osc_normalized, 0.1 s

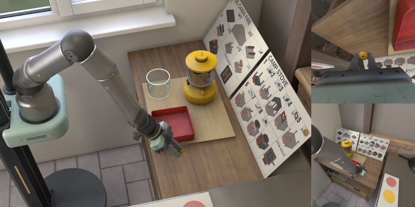R 541 -283 896, 60 -27 -76, 36 93 -4, 26. Base. Camera 329 -1199 2209, 10 66 -74, 98 -20 -5

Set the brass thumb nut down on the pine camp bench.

[-0.049, -0.027, -0.016, -0.032, -0.091, -0.011, 0.63, 0.000, 0.000, 0.000]
